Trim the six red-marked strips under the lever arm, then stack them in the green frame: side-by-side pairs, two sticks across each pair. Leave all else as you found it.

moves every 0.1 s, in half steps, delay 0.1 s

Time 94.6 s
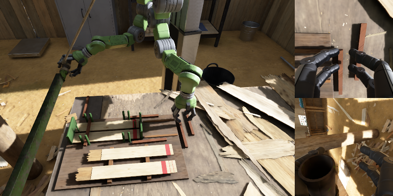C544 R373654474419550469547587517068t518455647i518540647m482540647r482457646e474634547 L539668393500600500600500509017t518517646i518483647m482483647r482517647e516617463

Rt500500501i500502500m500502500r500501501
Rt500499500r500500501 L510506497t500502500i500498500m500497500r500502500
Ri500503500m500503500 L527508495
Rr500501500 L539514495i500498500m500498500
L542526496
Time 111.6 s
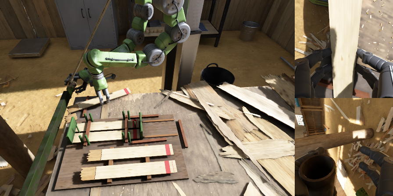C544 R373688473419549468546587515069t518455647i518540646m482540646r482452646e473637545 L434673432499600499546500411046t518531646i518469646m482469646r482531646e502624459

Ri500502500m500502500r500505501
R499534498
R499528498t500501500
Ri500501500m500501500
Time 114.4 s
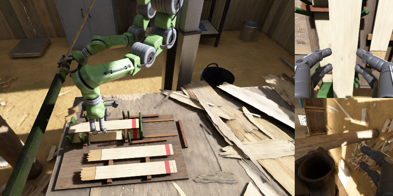C544 R373654474419550469547587517071t518454646i518542646m482542646r482455646e474633547 L447654368500600500509500400046t518531646i518469646m482469646r482531646e489606428

Rr500502500 L497506495498500501500
Ri500501500m500501500
hold
hold
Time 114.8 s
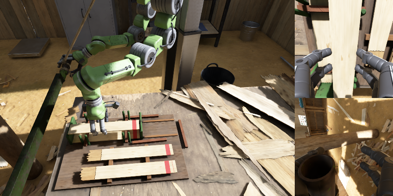C544 R373654474419550469547587517072t518454646i518542646m482542646r482455646e474633547 L447654368500600499509499400046t518531646i518469646m482469646r482531646e489606428

L497518495
L497536495
L497550495
L498554497
L496548498e511516519
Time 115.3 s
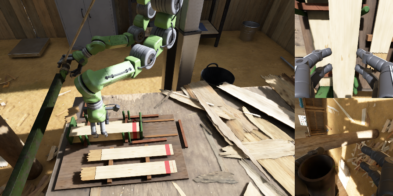C544 R373654474419550469547587517072t518454646i518542646m482542646r482455646e474633547 L447659368500600499509499400046t518531646i518469646m482469646r482531646e490609428

L496538498e511510519
L497526495
hold
hold
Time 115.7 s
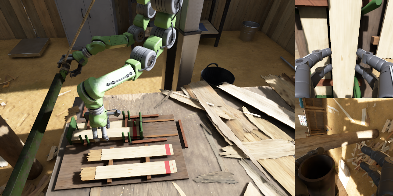C544 R373654474419550469547587517072t518454646i518542646m482542646r482455646e474633547 L447666368500600499509499400046t518531646i518469646m482469646r482531646e490611428

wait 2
Lt500497499i500504499m500504499r500496499
Lt500501500i500499500m500499500r500501500
hold
Lt500502500i500498500m500498500r500502500
Lt500502500i500498500m500498500r500502500
Lt500503500i500497500m500497500r500503500
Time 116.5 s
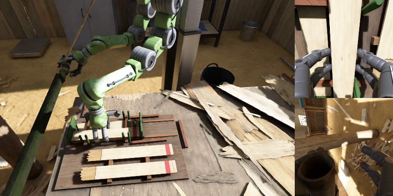C544 R373654474419550469547587517072t518454646i518542646m482542646r482455646e474633547 L447667368500600499509499400049t518532646i518467646m482467646r482533646e490611428

Lt500503500m500497500r500503500
Li500498500
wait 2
L500492496
L505472492
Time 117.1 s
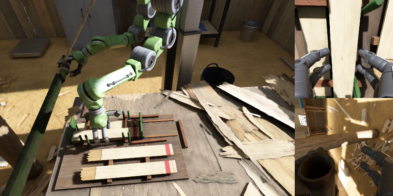C544 R373654474419550469547587517072t518454646i518542646m482542646r482455646e474633547 L447667368500600499509499400055t518536646i518464646m482464646r482536646e490611428

L518450484
L537438473502500499500
L561448461
L579470453
